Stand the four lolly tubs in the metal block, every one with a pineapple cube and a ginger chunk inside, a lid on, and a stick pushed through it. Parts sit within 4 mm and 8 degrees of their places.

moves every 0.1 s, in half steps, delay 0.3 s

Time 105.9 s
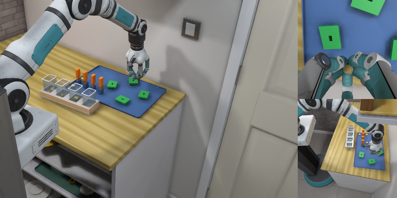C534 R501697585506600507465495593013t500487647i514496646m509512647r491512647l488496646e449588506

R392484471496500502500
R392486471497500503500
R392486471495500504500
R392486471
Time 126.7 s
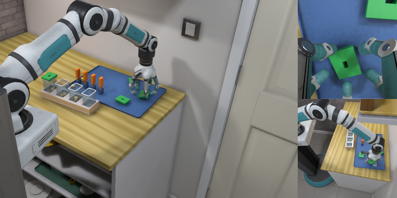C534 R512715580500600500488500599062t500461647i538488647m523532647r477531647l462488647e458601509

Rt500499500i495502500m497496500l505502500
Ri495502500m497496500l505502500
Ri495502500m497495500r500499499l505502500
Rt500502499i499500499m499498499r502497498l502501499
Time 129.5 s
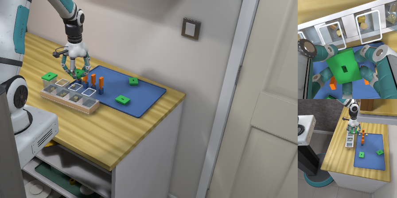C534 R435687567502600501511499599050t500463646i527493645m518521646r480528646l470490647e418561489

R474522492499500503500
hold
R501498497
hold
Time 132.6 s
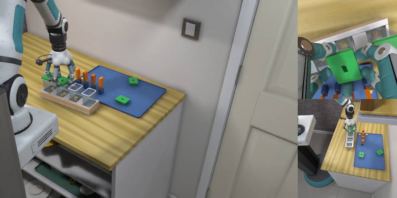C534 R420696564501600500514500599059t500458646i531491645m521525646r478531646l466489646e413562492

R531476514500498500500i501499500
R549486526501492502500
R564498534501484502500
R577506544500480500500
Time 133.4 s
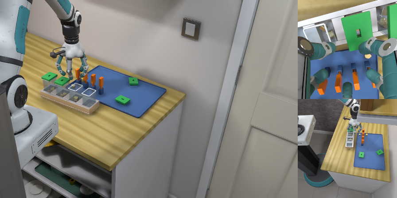C534 R435690572500600500504500600067t500458646i540487646m524533647r476534646l460487647e418564494

R591506550502478499500
R591508550502480499500
R591508550502480499500
R591508550502478499500
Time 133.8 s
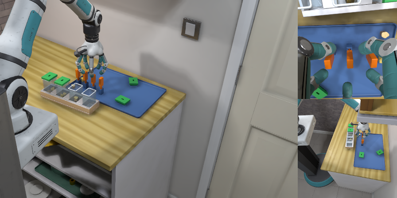C534 R454692583500600499489500599067t500458646i540487646m524533647r476534646l460487647e427573503

R589508549499478498500
R583512546500476500500
R577518542502476499500
R570528538502484499500
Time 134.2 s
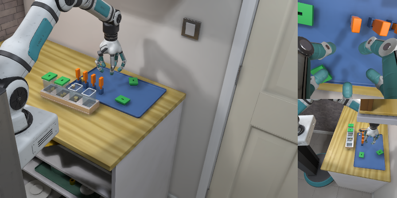C534 R473694595500600500473500596067t500458646i540487646m524533647r476534646l460487647e437586511

R562538535
R550546528
R537544518
R519526509
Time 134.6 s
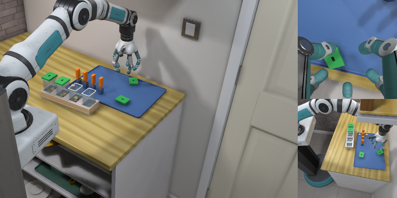C534 R490698604499600499458501591067t500458646i540487646m524533647r476534646l460487647e446605518

hold
hold
hold
hold
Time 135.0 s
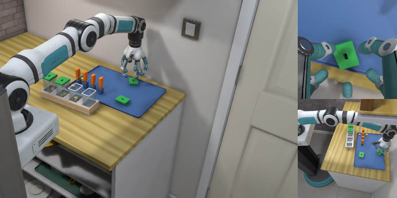C534 R498707609499600499458501591067t500458646i540487646m524533647r476534646l460487647e450624522

hold
R498518496502500499500
R498536496
R498544496
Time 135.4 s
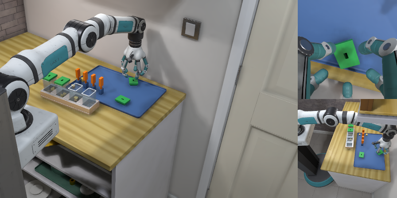C534 R498707609500600499458500591067t500458646i540487646m524533647r476534646l460487647e450624522

R498536496
R494522492
R490506487
R486496484
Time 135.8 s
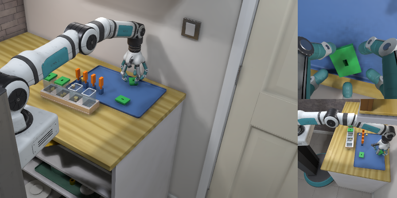C534 R498715609500600500458500591067t500458646i540487646m524533647r476534646l460487647e450626522

R483496482
R490498487
R498500496t500501500i499501500m499498500r501499500l501501500
R505502502t500504500i496502500m497496500r502496500l505502500
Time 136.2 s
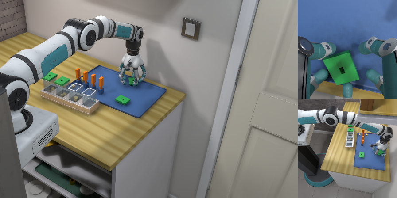C534 R496716607500600500458500591067t500458646i540487646m524533647r475534646l460487647e450622522

R505504502m497496500
Rt500504500i496501500m497496500r502496500l505501500
R502500499t500504500i496501500m497496500r503497500l505501500
Rt500504500i496501500m497496500r503497500l505501500
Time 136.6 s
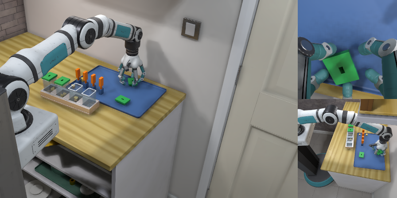C534 R496717607500600500458500591063t500460646i538488646m523531647r477532646l462488647e450620521

Rt500499500i496501500m497496500r500501500l500501500
Ri496501500m497496500r499500500l499500500
R498498496i496501501m497496500
Ri496501500m497496500
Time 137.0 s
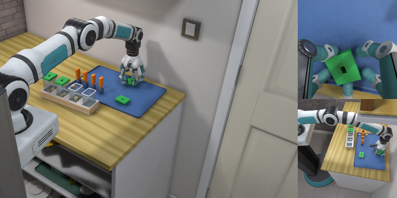C534 R496717607500600500458500591055t500463647i533489646m520527647r479531647l466489647e450622522

Ri496501500m497495500
Ri495502500m496495500
Ri495502500m499499500
R498494496i495502500m500500499
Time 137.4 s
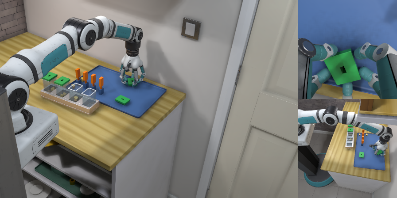C534 R496718607500600500458500591054t500461646i529490647m517522647r478531647l465489647e450622522

R487474486i495502500
R474450477i498500499m498498499r501499499l502501499
R460428466t500505499i493502497m494493497r504494498l508502498
R451420456t500509497i488503493m491488494r508489495l514504495
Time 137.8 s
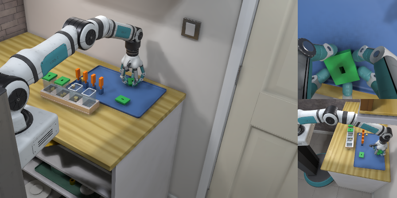C534 R496717607500600500458500591052t500461646i524492647m516521647r478531647l464488647e450621522

R442422450t500511496i485504492m490487492r510487494l517506493
R435432444500502500500i487503493m491489493r509488495l517506493
R430448440498516501500i489501495m491493495r507488495l518506493
R429462436498528501500i491499496m490496495r506487495l517505493
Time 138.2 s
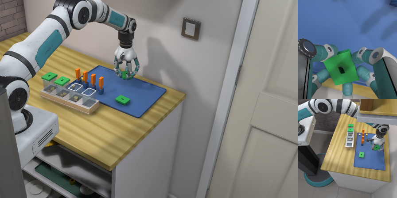C534 R487702599500600501458500591047t500463646i521494645m514517646r479529646l465488647e445600517

R423476434500532500500i491498497m489496496
R417484430500532500500
R416488428499530503500i490497496m489497496r506487495
R418488428499530503500
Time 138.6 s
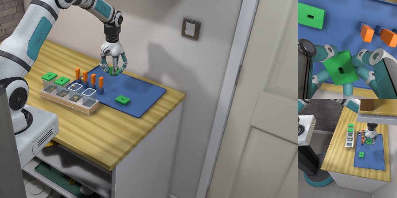C534 R472692587501600501471500596045t500464646i520496644m514514645r480529645l464489647e436580507

R422488430500530500500
R423490432500530500500i491496496m488497495
R431494441501528502500
R444498451499524503500
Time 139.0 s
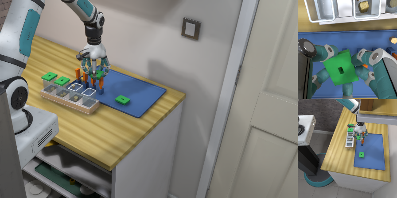C534 R454690572501600501494499600045t500464646i520496645m514514645r480529645l464488647e427567496

R454508457499516503500t500510497i491495497m488498496r507487495l518506493
R459514464
R476510476500500500500
R491502491i492494497m488499496r507486495
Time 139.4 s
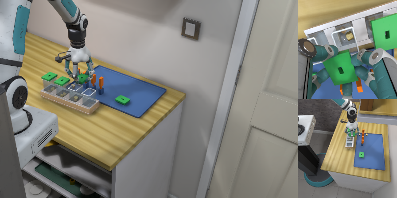C534 R440689561501600501513499599045t500463646i519495644m513514645r479528645l464488647e420560487

hold
hold
R503498497
hold
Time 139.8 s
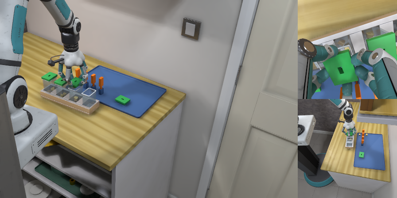C534 R435692557501600501514499599045t500463646i520495645m513515645r479528646l464488647e418558484

hold
R503498497
Ri492494498m488500497l518507493
hold
hold
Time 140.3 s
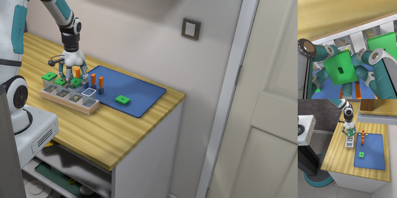C534 R435692557501600501514499599045t500463646i520495645m513515645r479528646l464488647e418558484

R497502499497500499500
R496506502
R497506503497498499500i491497496m490497495r507485494
R498506501497498499500
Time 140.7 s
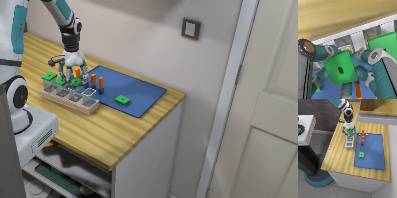C534 R435692557501600501514499599046t500463646i520493646m512517646r479528646l464488647e418558484

R499506498
R501506497
R501508497
R501510497
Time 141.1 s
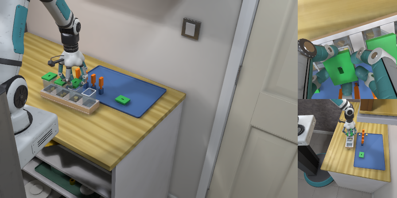C534 R435693557502600499513501599046t500463646i520493646m512516645r479528646l464488647e418559487

R501512497i492497497m490498497l519507493
R501514497
R501516497
R503516497
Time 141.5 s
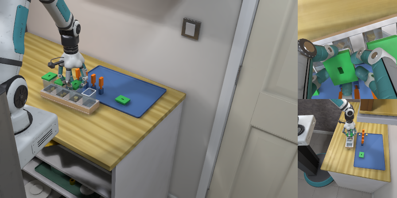C534 R434695557502600498513501599046t500463646i520493645m512517645r479528646l464488647e418560488

Ri493497498r506486495
hold
hold
R500504496t500505499i496498499m495499499r503493498l510504497
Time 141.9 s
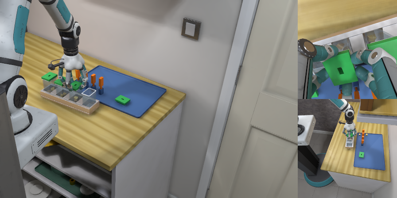C534 R435697558502600499513501599045t500463646i520493645m512517645r479528646l464488647e418561490

R500498496t500501500i499500500m499500500r500499500l501500500
Rt500499500i500500499m500501500r500501500l499500500
R503498497i501500500m500501500
R503496497t500499500m500501500r500500499
R502492495t500499500i501499500m500501500r499500500l500500499
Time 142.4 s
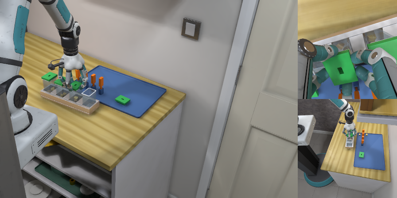C534 R434697558502600499513501599047t500463646i521493646m513517646r478529646l463488647e418561489

R504486494t500495500i505497500m503505500r497503500l496499500
R504480494t500493500i509496500m506510500r496505501l495498500
R504478494t500495500i512496501m508511500l496499500
R504476498t500502501i499501501m499499501r501499501l502501500
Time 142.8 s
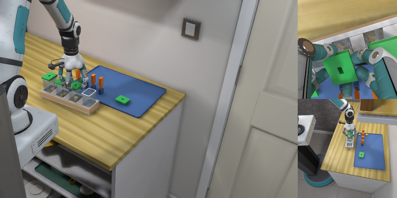C534 R435696557502600498513501599050t500461646i522493646m514518646r478530646l462487647e418561489

R502474508500498500500t500508500i497502500m498497500r504495500l507503499
R499476522500494500500t500511500i495502500m495493500r507492500l511504500
R498486543500484500500t500511500i495502500r507491500l511504500
R495496560501474502500t500511500i495501500m497496500r507490500l511503500
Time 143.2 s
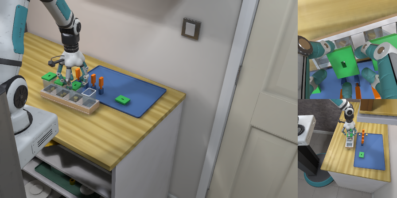C534 R435692557502600499513501599064t500456647i531489647m519527646r475534647l458486647e418559486

R493502576501466502500t500511500i496501500r506491500l511503500
R495504584501462502500t500506500r503495500l505502500
R494506582501462502500t500504500r503497500l505502500
R495504575501462502500t500503499i495502498m497496498r503496498l504502498
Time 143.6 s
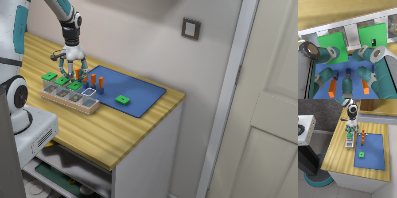C534 R434689566502600499502501600041t500469647i524492647m515520647r482525647l470490647e418561490

R495502562503462501500t500502500i499500500m500499500r501499500l502500500
R497502552503466501500m501500500l501500500
R498504547503478501500m501502501
R498504547i501500500
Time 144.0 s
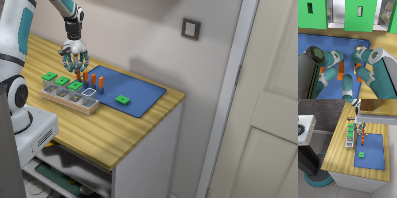C534 R433691583501600498474502597030t500476647i522493646m513518646r486519647l477493647e418570502

R499502531i501500500
R500500509
hold
hold
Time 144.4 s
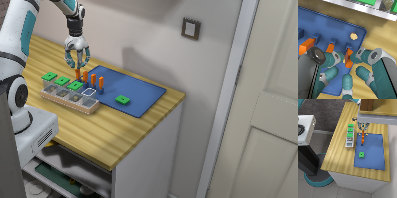C534 R432692595500600499458501591029t500477647i521493646m513518646r486519647l478493646e418576509

R501516497
R502536499t500502500i499501500m499498500r501498500l501501500
R502544499t500505500i496502500m497496500r503495500l504502500
R501538497t500505500l505502500
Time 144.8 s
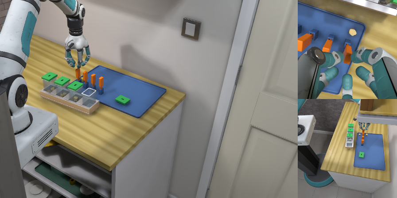C534 R432692596500600500458500591030t500477647i522493646m513519647r486519647l478493646e418577509

R500522496t500506500i495501500m497496500r504495500l505501500
Rt500506500i495501500m497496500r504495500l505501500
Rt500506500i499500500m497496500r501499499l505501500
Rt500501500m497495500l505502500
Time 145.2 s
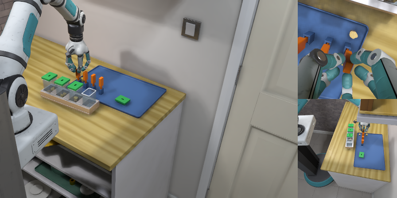C534 R432700597500600500458500591022t500481647i519494647m511516647r488515647l480494647e419581512

Ri500500499m497495500l505502500
Rt500501499i498501499m499498499r502498499l502501499
Rt500515492i481506489m489485488r512485490l516505489
Rt500526483i467511476m480473473r520473476l530510475
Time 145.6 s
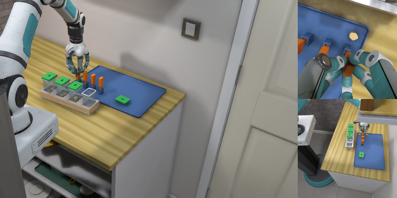C534 R432701596500600500458500591015t500486648i518494648m509512647r489514648l485495647e419581513

R501494497t500532475i459514463m475466460r525466463l537513463
R501472497t500530477i461513465r525467464l534514467
R501446497
R497430493t500528478r526468465
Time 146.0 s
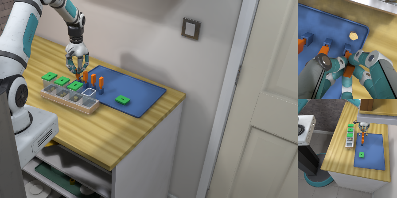C534 R432701596500600500458500591011t500488646i516494646m508511647r490512646l490495645e419581513

R489424485
R471428471
R456434457499496503500m477465461r527469465l533515469
R440440442500494504500
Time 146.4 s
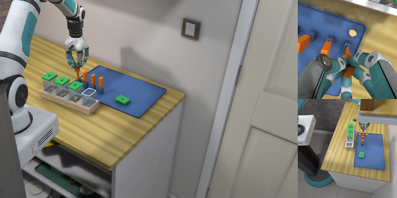C534 R432692596500600500458500591010t500489646i515495646m507511646r489511646l490495644e418577509

R434444433500494504500
R431454431500494504500
R431468432499494507500l532516469
R443496443
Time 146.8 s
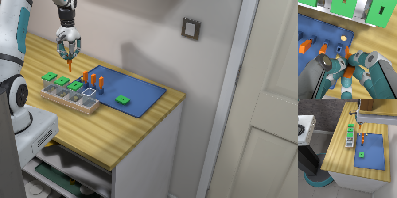C534 R423678588499600500456499590010t500489645i516495646m507511647r490512646l491495645e414566498

R458518458
R477518478
hold
hold
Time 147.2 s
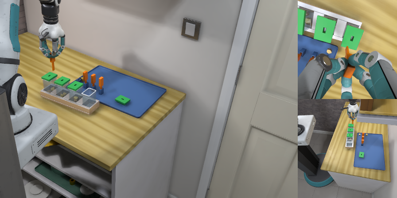C534 R408672574496600500453498588010t500490645i516495646m507511647r490512646l491496645e409558486

R503498497m477465460r528469464l531517469
hold
R503500497502498499500
R502500495504494500500
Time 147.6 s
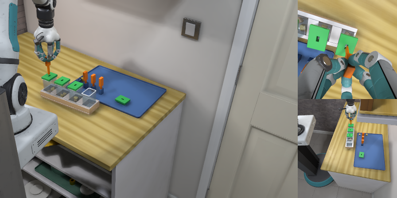C534 R405675572495600500453498588010t500490645i516495646m507511647r490512646l491496645e408558485

R504500494504494500500
R505500496504496500500t500528479i462513465m477465459l530517470
R503502497
R501504497
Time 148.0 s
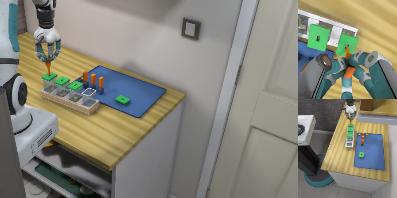C534 R405675572495600501451497587010t500490645i516495646m507511647r490512646l491496645e408558485

R501508497
R501512497
R501522497t500527479m477464459l529518471
R501530497
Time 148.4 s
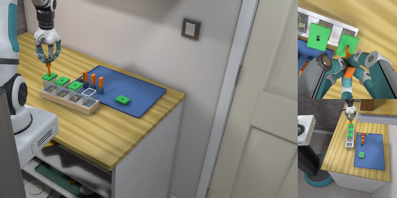C534 R406676571495600503450495586010t500490646i516495646m508511647r490512646l491496645e408557484

R503542497
R503548497
R501548497
R501540497
